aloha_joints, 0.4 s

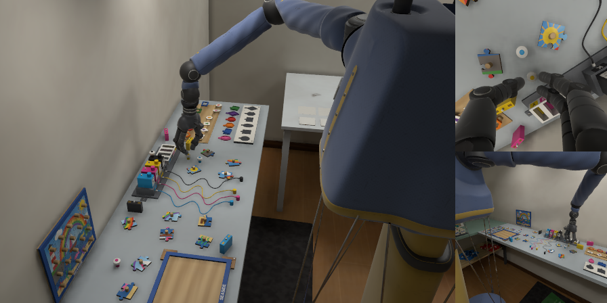R joints 86 62 -119 93 -54 -4 69, 698 -535 860, 6 2 -100, 62 78 5, 24, tips 0 -24 176, 15 23 178, -15 22 179. Torso joints 875. Base. Camera 265 1012 1842, 14 -84 -53, -99 -17 1
[1.497, 1.076, -2.074, 1.616, -0.943, -0.070, 1.205, 0.16, 0.000, -0.024, 0.176, 0.015, 0.023, 0.178, -0.015, 0.022, 0.179, 0.875, 0.000, 0.000, 0.000]

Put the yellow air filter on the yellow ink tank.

[1.483, 1.072, -2.073, 1.610, -0.931, -0.074, 1.203, 0.16, 0.000, -0.023, 0.176, 0.015, 0.023, 0.179, -0.015, 0.022, 0.179, 0.875, 0.000, 0.000, 0.000]
